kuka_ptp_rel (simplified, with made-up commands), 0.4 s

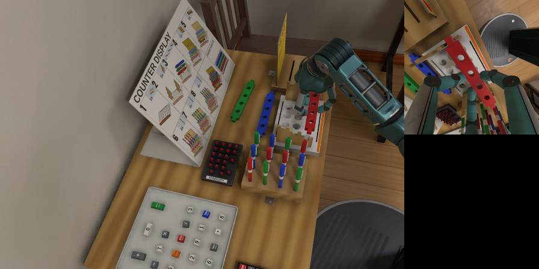R joints 10 -5 123 -17 -87 -153, 370 -74 98, -6 6 -100, -76 65 8, 30, tips 0 -22 151, 23 13 152, -18 11 150. Torso joints 709. Base. Camera 161 578 936, 40 -41 -82, -81 -58 -11

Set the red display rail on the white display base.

PTP_REL {A1 -1.62, A2 -0.01, A3 -2.21, A4 -1.95, A5 1.44, A6 1.36}
GRIP(14.9)
